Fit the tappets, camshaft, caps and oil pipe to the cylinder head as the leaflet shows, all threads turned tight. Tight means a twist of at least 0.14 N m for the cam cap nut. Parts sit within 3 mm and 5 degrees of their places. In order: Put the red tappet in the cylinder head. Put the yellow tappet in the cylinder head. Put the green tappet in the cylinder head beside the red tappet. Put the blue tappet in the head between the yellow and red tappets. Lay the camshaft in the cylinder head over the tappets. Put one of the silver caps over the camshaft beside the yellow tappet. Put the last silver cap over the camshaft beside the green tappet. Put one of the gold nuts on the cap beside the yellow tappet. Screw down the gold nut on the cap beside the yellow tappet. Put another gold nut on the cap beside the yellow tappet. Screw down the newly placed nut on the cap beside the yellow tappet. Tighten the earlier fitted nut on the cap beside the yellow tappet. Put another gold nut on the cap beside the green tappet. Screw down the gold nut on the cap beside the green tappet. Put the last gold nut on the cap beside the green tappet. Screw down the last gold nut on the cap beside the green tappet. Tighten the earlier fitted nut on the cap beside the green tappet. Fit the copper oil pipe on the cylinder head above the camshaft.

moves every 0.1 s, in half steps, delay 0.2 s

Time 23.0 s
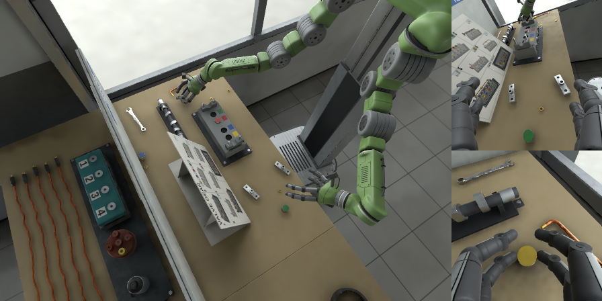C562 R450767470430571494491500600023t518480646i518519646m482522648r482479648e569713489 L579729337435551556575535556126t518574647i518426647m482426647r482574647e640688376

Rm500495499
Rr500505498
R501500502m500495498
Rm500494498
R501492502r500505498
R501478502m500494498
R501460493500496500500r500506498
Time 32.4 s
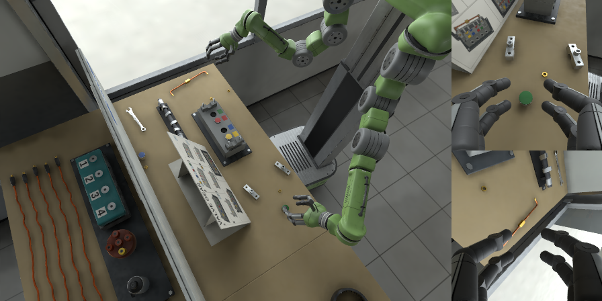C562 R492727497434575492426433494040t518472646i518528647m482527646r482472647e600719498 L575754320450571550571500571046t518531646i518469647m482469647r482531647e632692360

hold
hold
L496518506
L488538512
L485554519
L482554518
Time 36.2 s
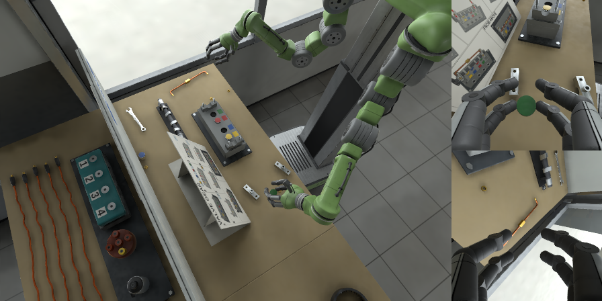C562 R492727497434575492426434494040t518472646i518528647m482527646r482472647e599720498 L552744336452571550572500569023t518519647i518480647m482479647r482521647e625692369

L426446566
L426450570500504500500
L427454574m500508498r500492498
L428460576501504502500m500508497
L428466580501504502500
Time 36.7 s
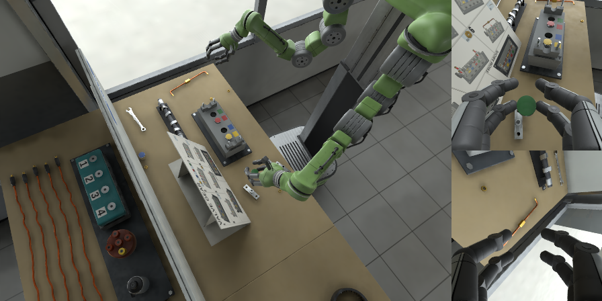C562 R492727497434575492426433494040t518472646i518528647m482527646r482472647e599720498 L532731353453571552575500567023t518519647i518480647m482479647r482521647e618687374

L433474585
L436478587500504500500m500508497r500491497
L439486593
L443492596501504502500m500509497
L448504597501504502500r500491497
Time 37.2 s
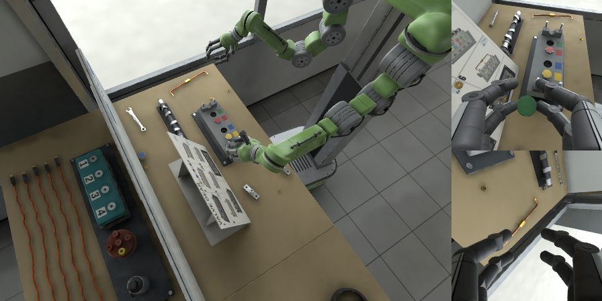C562 R492727498434575492426433495040t518472646i518528647m482527646r482472647e599720498 L514724374455571554577500564023t518519647i518480647m482480647r482521647e609684380

L451510598501504502500r500490497
L457518602500504500500
L463524601500504500500
L468530601501504502500
L474538600501504502500m500510498
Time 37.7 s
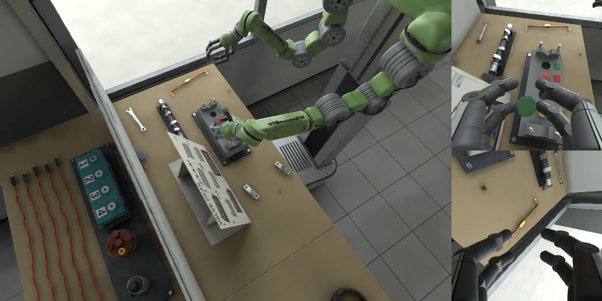C562 R492727498434575492426434495040t518472646i518528647m482527646r482472647e599720498 L499727403458571556579499561023t518519647i518480647m482479646r482521647e600684391

L478542600r500489497
L485548599501502502500
L488550593501502502500m500511497
L491552585499504503500
L496548564r500489496
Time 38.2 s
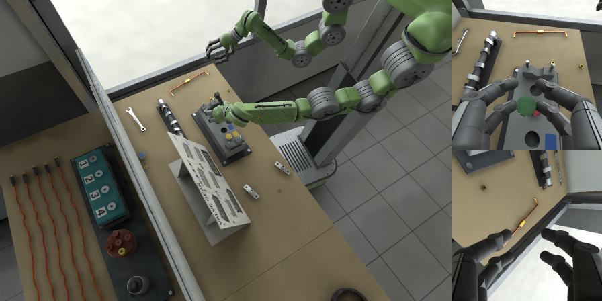C562 R491727498434575492426434495040t518472646i518528647m482527646r482472647e599720498 L493737426459571558581499559023t518519647i518480647m482479647r482520647e596687398

L500544536m500511496
L504532512500500500500m500512496
Lr500488496
L503502496
Lm500512496
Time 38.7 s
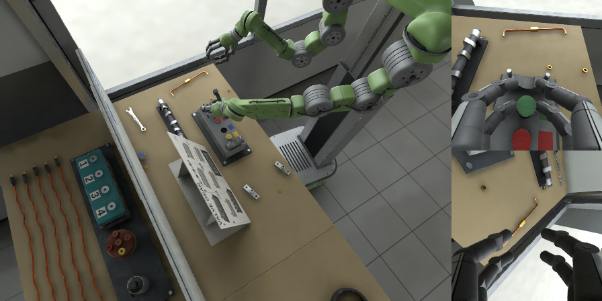C562 R491727498434575492425434495040t518472646i518528647m482527646r482472647e599720498 L492748438460571558582500557023t518519647i518480647m482480647r482520647e593691404

hold
hold
hold
L504498496m500513495r500487496
hold
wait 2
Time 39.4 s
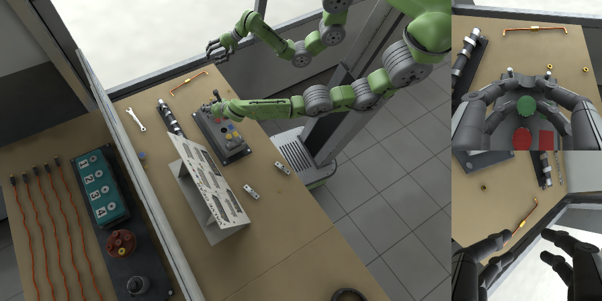C562 R491727498434575492425434495040t518472646i518528647m482527646r482472647e599720498 L492748438460571558582500557023t518519647i518480647m482480647r482521647e594691404

L502500499
L499504498
L501508497r500486496
L504512498r500486495
L504514500m500513495
L503512501
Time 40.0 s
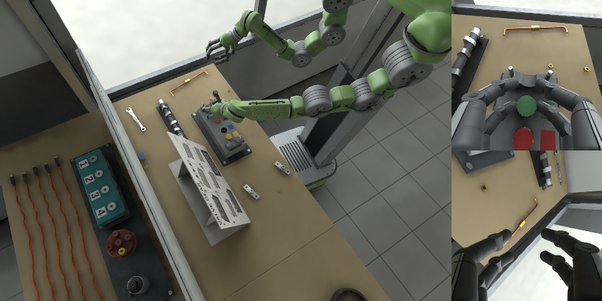C562 R491727498434575492426434495040t518472646i518528647m482527646r482472647e599720498 L491749437460571558582500557023t518519647i518480647m482480647r482521647e593691404

L502508499r500485495
hold
L504498498m500514496
hold
hold
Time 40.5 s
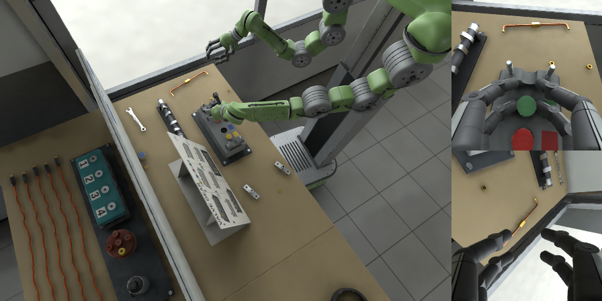C562 R491727498434575492425434495040t518472646i518528647m482527646r482472647e599720498 L491752437460571558582500557023t518519647i518480647m482480646r482520647e593692404

Lt500503500i500498500m500512496r500488495
Lt500509500i500492500m500506497r500494496
Lm500504497r500496496
Lm500503497r500497497
Lm500502498r500498498
Lm500501498r500500499
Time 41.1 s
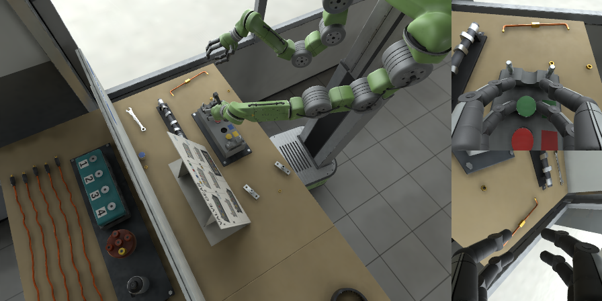C562 R491727498434575492425434495040t518472646i518528647m482527646r482472647e599720498 L491752437459571558582500557035t518526647i518475647m482479646r482521645e593692404

Lm500500499r500501500
Lm500499500r500502501
Lm500498501r500502501
Lm500496502r500504502
Lm500495502r500504502
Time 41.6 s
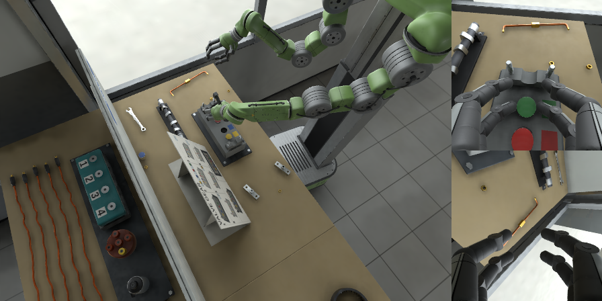C562 R491727498434575492426434495040t518472646i518528647m482527646r482472647e599720498 L491752437459571558582500557039t518528647i518472647m482478644r482523645e593692404

R502500499501498502500 L502494499r500504501
R499502503508492498500 L504478496
R496506509516484496500 L507460492
R490512516526474494500 L513438485
R488518521533466490500 L518426473498500501500e520490490
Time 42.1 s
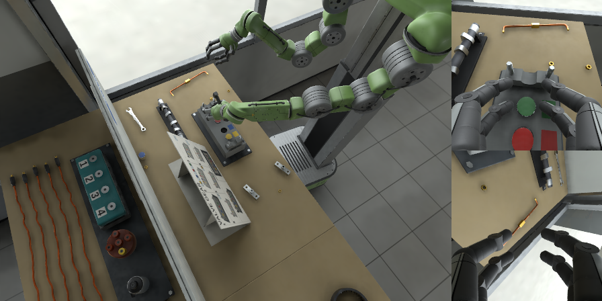C562 R491728498434575492426434492040t518472646i518528647m482527646r482472647e599720498 L492751437460571558582500557039t518528647i518472647m482473647r482527646e593692404

R487518522538458488500 L530436447491498500500e530496485
R485520523538456488500 L541458421484496499500
R485520523538454486500 L547476405479494502500
R485520523536454487500 L549486400477494503500
R483520524536454487500 L549490400476494501500
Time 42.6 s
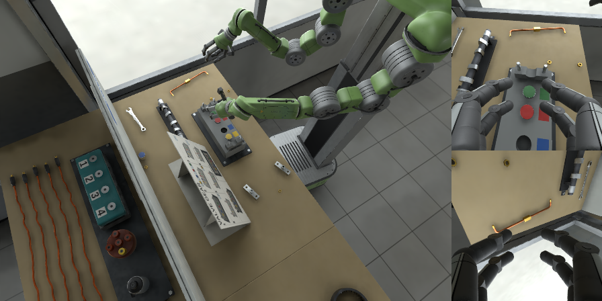C562 R487732503443582495430448451040t518472646i518528647m482527646r482472647e591718499 L497736427458574553581504559040t518528647i518472647m482473647r482528646e601690401

R483522524535454485500 L549492400476494501500
R483520524532452484500 L549492400476494501500
R485520523530450485500 L550492399474494502500
R485518523529452486500 L550492399474494502500
R487518520524458486500 L549492400476494501500
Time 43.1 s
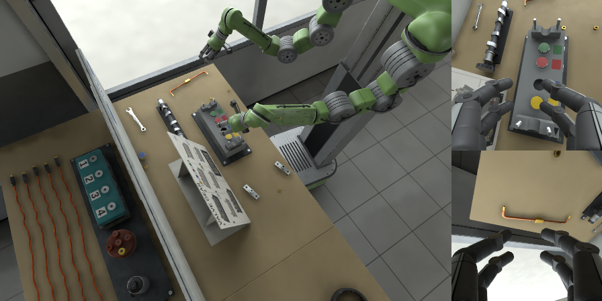C562 R482739511456590501458480411040t518472646i518528647m482527646r482472647e579715501 L510733398454583532577520561040t518528647i518472647m482473647r482528646e615692397

R490514516519468488500 L549492400476494501500
R495508512514476493500 L549492400474494502500
R498502505507488496500 L549492400474492502500
R501498502502496499500 L549492400475492504500
L550492399475494504500
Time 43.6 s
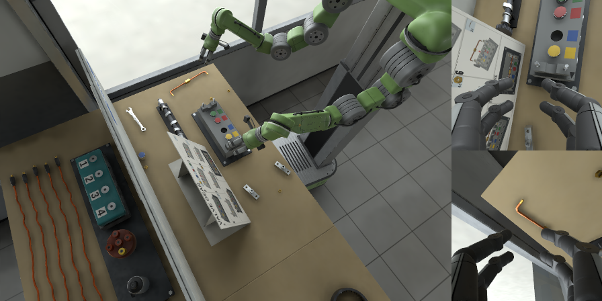C562 R479743515464593504485499401040t518472646i518528647m482527646r482472647e573713502 L521732375451586513574533559040t518528647i518472647m482473647r482528646e622693395

L549492400475494504500
L549492400476492501500
L548492403476492501500
L548492403475494504500
L548494403475494504500
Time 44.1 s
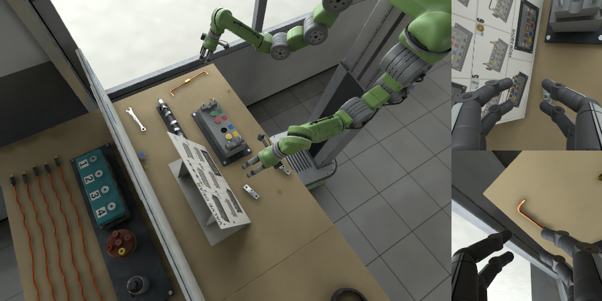C562 R479743515465593504487500401040t518472646i518528647m482527646r482472647e573713503 L535729346449586489569548555040t518528647i518472647m482473647r482528646e630696393

L547494401475492504500
L548492403475492504500
L546492408475494504500
L540492415478494504500
L532494435484494504500
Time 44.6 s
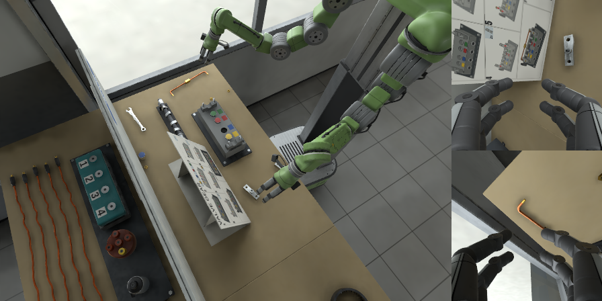C562 R479743515465593504487500401040t518472646i518528647m482527646r482472647e573713503 L547728320448579469564561547040t518528647i518472647m482473647r482528646e634699391

L522496455487496502500
L512498479
L505498493
hold
hold
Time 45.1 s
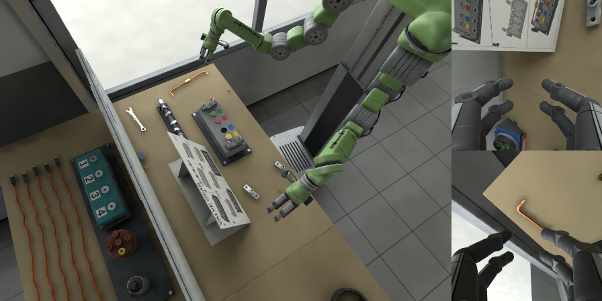C562 R479743515465593504487500401040t518472646i518528647m482527646r482472647e573713503 L553727307448575459562567541040t518528647i518472647m482473647r482528646e634700390

hold
R502498499
L501500502
hold
R502498499
Re497512499
hold
B500500501
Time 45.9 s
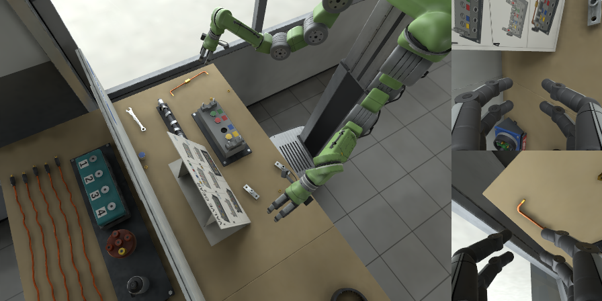C562 R479743515465593505487500401040t518472646i518528647m482527646r482472647e573713502 L553727307448574458562567541040t518528647i518472647m482473647r482528646e634700390

R503498501 B504498507
B510494519
B518490534
B525486548
B532483559
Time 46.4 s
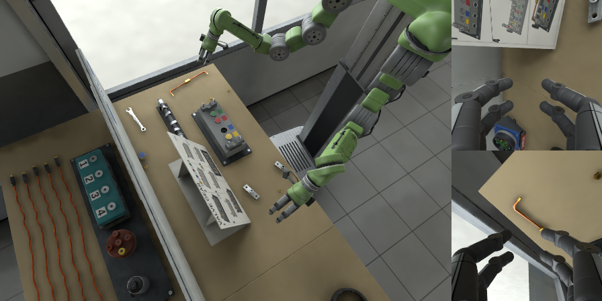C562 R475743509464593503491500400040t518472646i518528647m482527646r482472647e566713499 L556726305449574457560567543040t518528647i518472647m482473647r482528646e634700390

L496502500 B537481568
B540480575
B541479578
B541479578
B540479576
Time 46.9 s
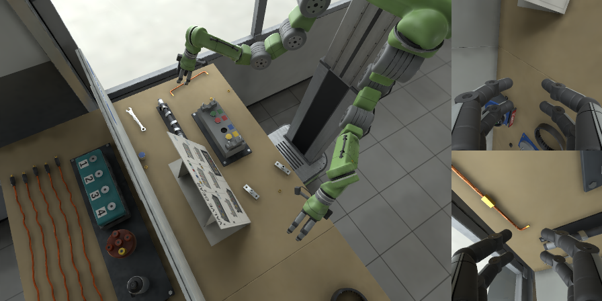C562 R450743474465593496511500401040t518472646i518528647m482527646r482472647e544713484 L571727290459574447551567555040t518528647i518472647m482473647r482528646e631700389

B538481571
B533483562
B527486551
B520489539
B513493526
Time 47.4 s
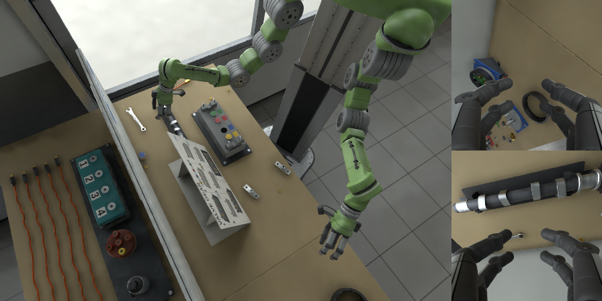C562 R430744423467593487536500407040t518472646i518528647m482527646r482472647e519713457 L595727276474575438535567566040t518528647i518472647m482473647r482528646e627700388

hold
hold
hold
hold
hold
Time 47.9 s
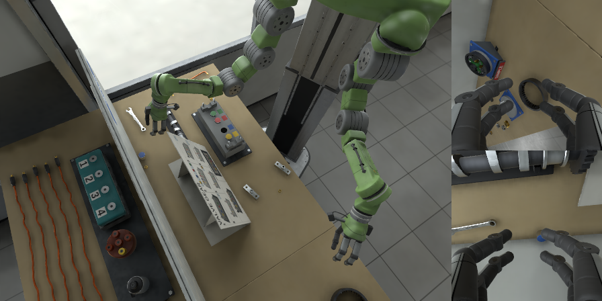C562 R428743406468593484544500410040t518472646i518528647m482527646r482472647e513714447 L603727273479575437529567569040t518528647i518472647m482473647r482528646e626700387

hold
R491508482500498500500t500497500i500503500m500504500r500497500
R485514465500496500500
R474524444500492500500m500503500
R467532429500490500500 L504498503
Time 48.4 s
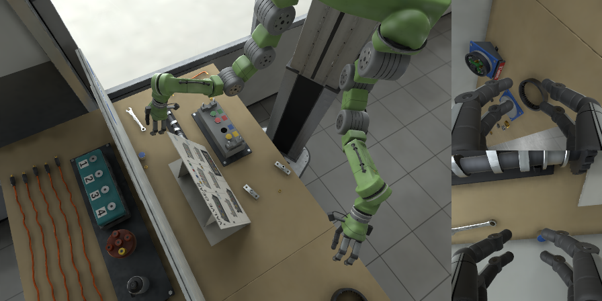C562 R427744405468593484544500410041t518472646i518528647m482528646r482472647e512713447 L603727273479575437529566569040t518528647i518472647m482473647r482528646e626700387

R464534422498490501500
R465534426498492501500
R475534450499494503500
R486532476
R496522493
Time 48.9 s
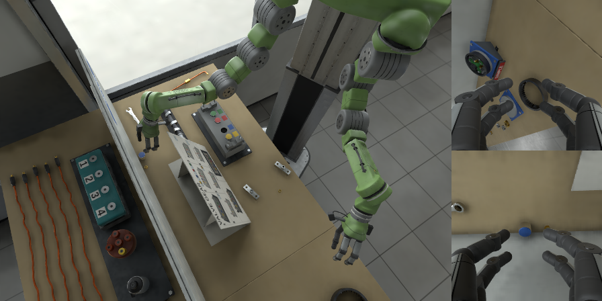C562 R418753386470594482551500414045t518469647i518531647m482531646r482469647e502706436 L603727273479575437529567569040t518528647i518472647m482473647r482528646e626700387

hold
hold
hold
R497518508
R494540514500502500500
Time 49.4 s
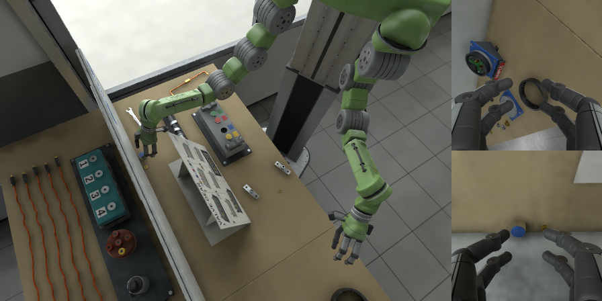C562 R417757384469593481552500414045t518469647i518531647m482531646r482469647e502706436 L603727273479574437529567569040t518528647i518472647m482473647r482528646e626700387

R492556520
R492558520500502500500
R494546514500502500500
R496530504
R500514500
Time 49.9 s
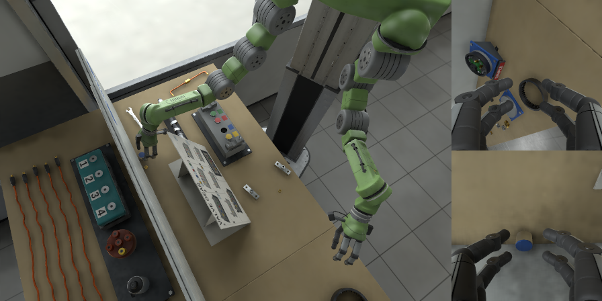C562 R415769387470594482551500414045t518469647i518531647m482531646r482469647e501707437 L603727273479574437529567569040t518528647i518472647m482473647r482528646e626700387

hold
hold
R504500503
R505500502i500501500
hold
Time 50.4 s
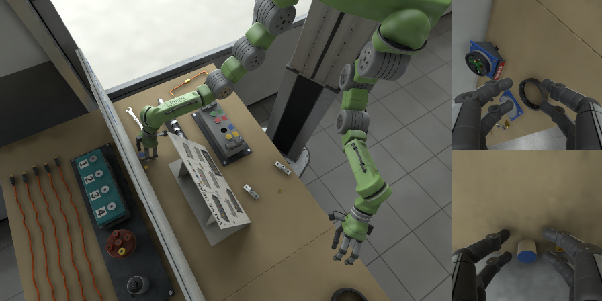C562 R414771387469593482550500414045t518469647i518530646m482531646r482469647e501707437 L603727273479574437529567569040t518528647i518472647m482473647r482528646e626700387

hold
Ri500502500
hold
Rt500503500i500498500m500498500r500503500
Rt500508500i500492500m500492500r500508500
Rt500503500i500498500m500498500r500502500
Rt500510497i500485496m500484496r500516496
Rt500520493i500471490m500471489r500529489
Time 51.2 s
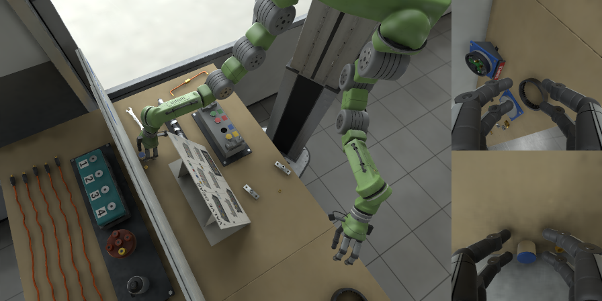C562 R415772388469594482550500414037t518474647i518527646m482527646r482473647e501707437 L603727273479574437529567569040t518528647i518472647m482473647r482528646e626700387

Rt500526489i500464484m500464483r500536483
Rt500518492i500474488m500469485
Rt500506498i500491496m500472487r500528487
Rt500501500i500499500m500479491r500522491
Rt500498501i500503502m500484494r500517494
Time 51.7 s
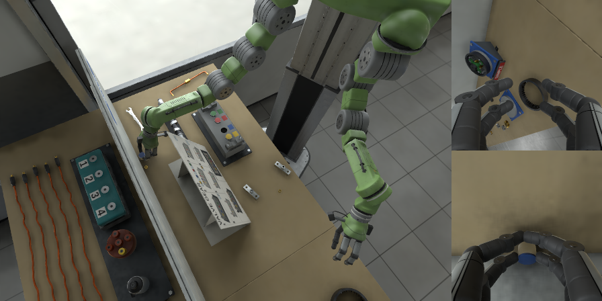C562 R415772388469594482550500414000t518491641i518503639m482520645r482480645e501707437 L603727273479574437529567569040t518528647i518472647m482473647r482528646e626700387

Rt500496502i500505503m500487496r500514496
Rt500494502i500508503m500491497r500510497
R510494506t500495502i500507503
R521490512m500491498r500510497
R532490520t500501500i500499500m500488497r500513496
R538494522t500505498i500493497m500483494r500517493
R535502521
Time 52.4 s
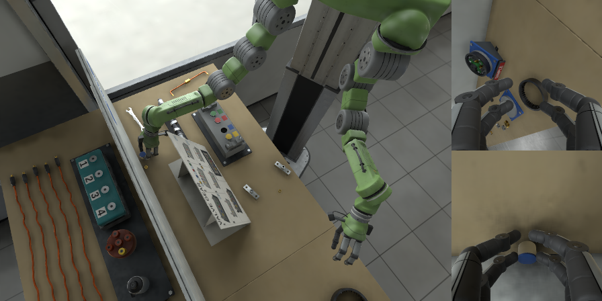C562 R417771389469593482550500414010t518485644i518511643m482520645r482480645e503709438 L603727273479575437529567569040t518528647i518472647m482473647r482528646e626700387

R527508513t500502499i500497498m500485494r500515494
R513506507t500498501i500502501m500487496r500513496
R505502502t500496501i500505502m500489496r500511496
R501498502i500506503m500490497r500510497
Rt500498501r500510497
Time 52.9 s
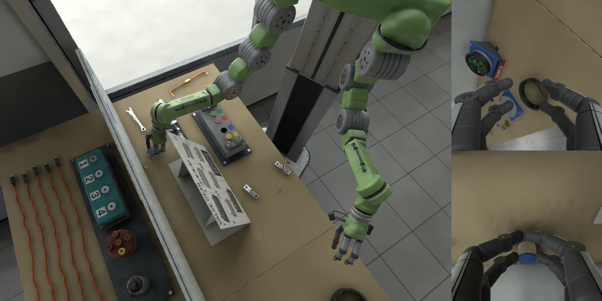C562 R424772392469593482550500414003t518488643i518507641m482520645r482480645e510714442 L603727273479574437529567569040t518528647i518472647m482473647r482528646e626700387

Rt500501500i500499499m500486495r500513495
Rt500503499i500495498m500485494r500515494
Rt500499500i500499499m500489496r500511496
Rt500491502i500511503m500500499r500500499
Rt500484504i500521505m500509501r500491501
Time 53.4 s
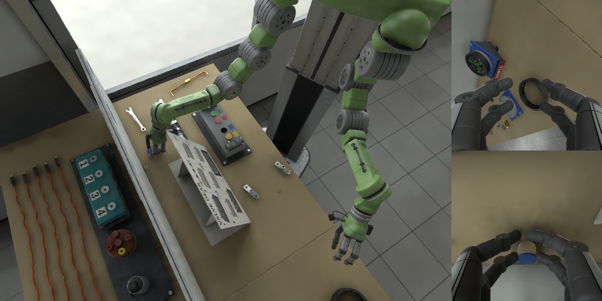C562 R424772393469593482550500414007t518486643i518509642m482520645r482480645e510714442 L603727273479574437529567569040t518528647i518472647m482473647r482528646e626700387

Rt500485503i500521504m500511501r500489501
Rm500510502r500489502
Ri500506501m500505501r500495501
hold
hold
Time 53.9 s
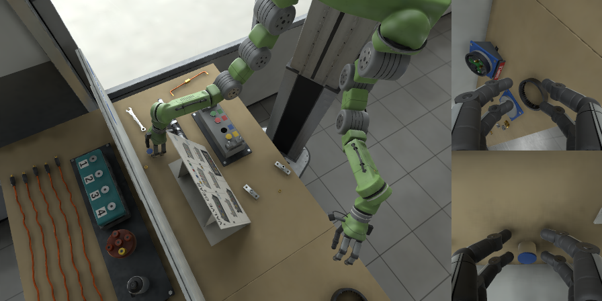C562 R424772393469593482550500414042t518470646i518529646m482530646r482470646e510714442 L603727273479574437529567569040t518528647i518472647m482473647r482528646e626700387

Ri500501501
hold
Ri500502501
Ri500502500
hold
R494492496496500509500
R484480490489500519500i500503500
R478472487486500525500i500501500
R472470485484500530500
R479488488487500522500i500499500
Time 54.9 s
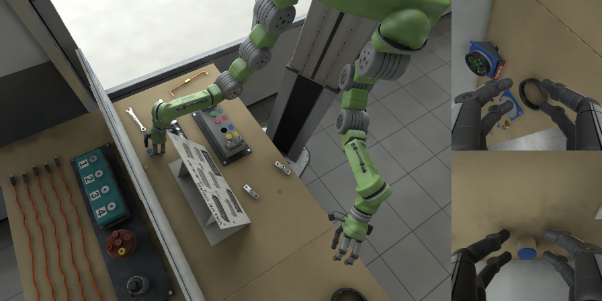C562 R422770391464591479550500414046t518469646i518531647m482531647r482469647e511715443 L603727273479575437529567569040t518528647i518472647m482473647r482528646e626700387

R487506493493500513500
R494512496
hold
hold
R502498504
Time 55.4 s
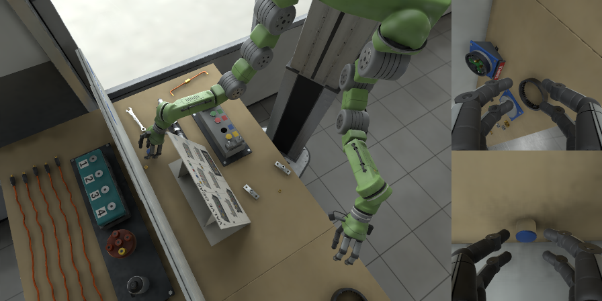C562 R417768388451582471550500414046t518469646i518531647m482531647r482469647e514717445 L603727273479574437529567569040t518528647i518472647m482473647r482528646e626700387

Rt500501500i500498500m500498500r500502500
Rt500507500i500493500m500492500r500508500
Rt500511500i500488500m500488500r500512500
Rt500506499i500492498m500491498r500509498
Rt500501500i500499500m500499500r500502500
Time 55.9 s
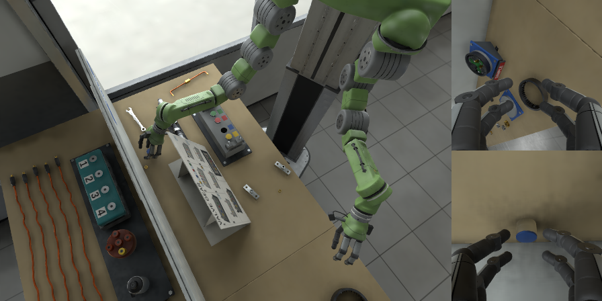C562 R417768388451582471550500414042t518471646i518529647m482529647r482471647e514717445 L603727273479574437529567569040t518528647i518472647m482473647r482528646e626700387

Rt500503500i500501500m500498500r500502500
Rt500509498i500488497m500488497r500512497
Rt500518493i500474490m500474489r500526489
Rt500522490i500467484m500469484r500531484
Rt500518493i500473489m500483492r500517492
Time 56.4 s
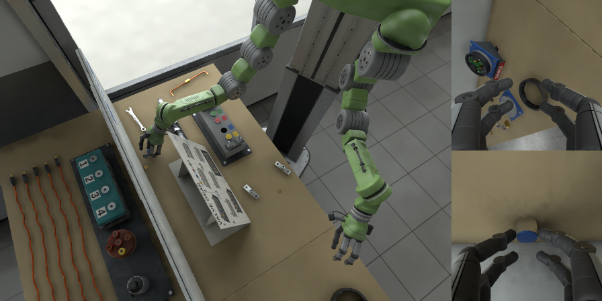C562 R416768388451582471550500414027t518480646i518523646m482519646r482481646e514717445 L603727273479574437529567569040t518528647i518472647m482473647r482528646e626700387

Rt500515495i500478492m500493498r500507498
Rt500511496i500483494m500497500r500503500
Rt500509497i500486496m500500501r500500501
Rt500506498i500491498m500504502r500495502
R503486501t500504499i500493499m500506503r500494503
R503470501t500503500i500495499m500507503r500493503
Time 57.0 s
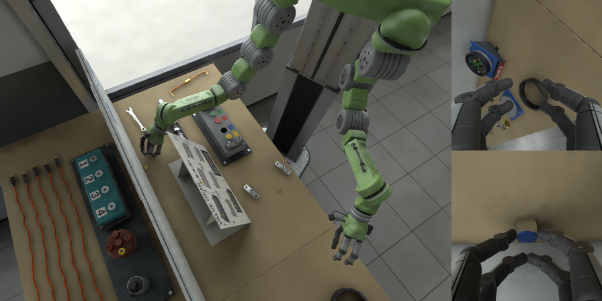C562 R416768388451582471550500414025t518480646i518521646m482507642r482493642e514717445 L603727273479574437529567569040t518528647i518472647m482473647r482528646e626700387

R516454510500502500500t500502500i500495499m500506502r500494502
R536448522499506498500i500496499m500505501r500495501
R560450540499510498500t500502499i500497499
R579454552501514497500m500503500
R592458559501516497500i500498499r500498500
